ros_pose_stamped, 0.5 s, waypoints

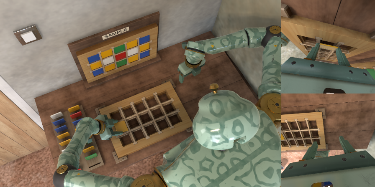R 395 -216 225, 0 1 -100, 0 -100 -1, 72. L 422 167 47, -10 -60 -79, 99 -17 0, 55. Base. Camera -21 288 1384, 36 -21 -91, -55 -84 -2
right_pose: {position: {x: 0.3951, y: -0.2164, z: 0.2249}, orientation: {x: -1.000, y: 0.001, z: -0.001, w: 0.003}}
right_gripper: {position: 0.0719}
left_pose: {position: {x: 0.4223, y: 0.1669, z: 0.0472}, orientation: {x: 0.723, y: 0.611, z: -0.246, w: 0.209}}
left_gripper: {position: 0.0549}
base: {forward: 0.0000, left: 0.0000, turn_left: 0.000}

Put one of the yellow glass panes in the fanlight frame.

right_pose: {position: {x: 0.3948, y: -0.2162, z: 0.2251}, orientation: {x: -1.000, y: 0.001, z: -0.001, w: 0.003}}
left_pose: {position: {x: 0.4221, y: 0.1650, z: 0.0414}, orientation: {x: 0.724, y: 0.612, z: -0.242, w: 0.207}}
left_gripper: {position: 0.0699}
base: {forward: 0.0000, left: -0.0001, turn_left: 0.000}
